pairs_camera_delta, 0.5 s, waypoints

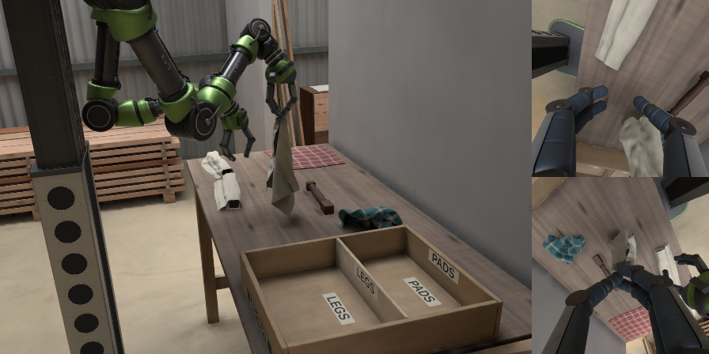R 48 -195 1463, 4 94 35, -97 -4 23, 0, tips 0 -5 146, 12 5 147, -12 3 146. L -89 -74 1619, 9 96 27, 86 -21 46, 36, tips 0 27 146, 12 -26 147, -12 -26 146. Base. Camera 685, -4 -94 -35

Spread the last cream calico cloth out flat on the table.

R: position x=-6 y=+45 z=-8 rotation rx=+0.0 ry=+3.3 rz=+1.4 grip=+1 thumb thumb_x=+0 thumb_y=+7 thumb_z=-3 index index_x=+0 index_y=-6 index_z=-3 middle middle_x=+0 middle_y=-3 middle_z=-2 | L: position x=+0 y=+0 z=+0 thumb thumb_x=+0 thumb_y=+0 thumb_z=+0 index index_x=+0 index_y=+0 index_z=+0 middle middle_x=+0 middle_y=+0 middle_z=+0
